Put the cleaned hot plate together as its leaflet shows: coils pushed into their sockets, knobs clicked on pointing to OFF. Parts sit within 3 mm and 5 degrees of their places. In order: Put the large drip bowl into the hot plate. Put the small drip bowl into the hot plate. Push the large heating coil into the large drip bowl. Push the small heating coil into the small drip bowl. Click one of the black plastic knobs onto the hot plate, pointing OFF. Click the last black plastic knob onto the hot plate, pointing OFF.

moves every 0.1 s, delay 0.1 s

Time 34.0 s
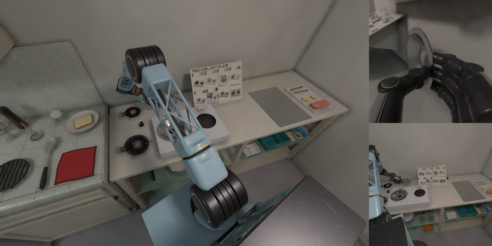C550 R454692463568567531439574473000t500489675i530507677m500509678r470506677e468574376

R499466499
R499474499
R500485500
hold
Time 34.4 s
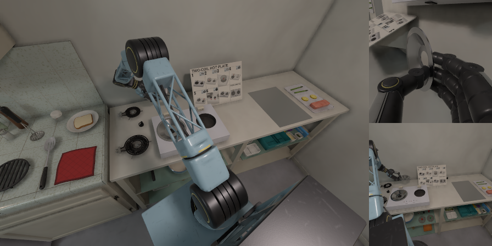C550 R454680463568567531439574473000t500489675i530507677m500509678r470506677e471566373

hold
hold
R509497490500502500500
R518494480500504500500
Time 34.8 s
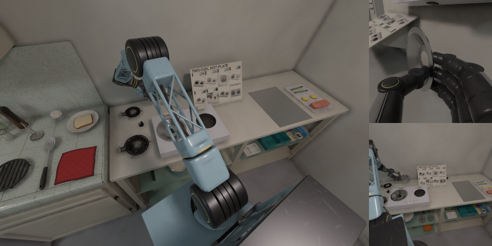C550 R454678463568567530439574473000t500489675i530507677m500509678r470506677e471565372

R529492469500506500500
R534494463500507500500
R538496460499509501500
R540496459499510501500e521474488
